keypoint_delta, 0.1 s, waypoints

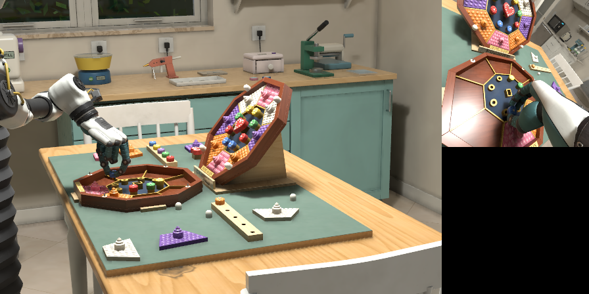R -274 479 1755, 0 100 0, 94 0 -35, 14, tips 16 30 124, 24 60 125, 6 60 125, -10 43 56, -22 42 51. Base. Camera 1331, 0 24 97, 100 2 0

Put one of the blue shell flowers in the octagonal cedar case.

R500506500512500496486501506t500508498i499495498m500496498r500499500l501500500 B501500500
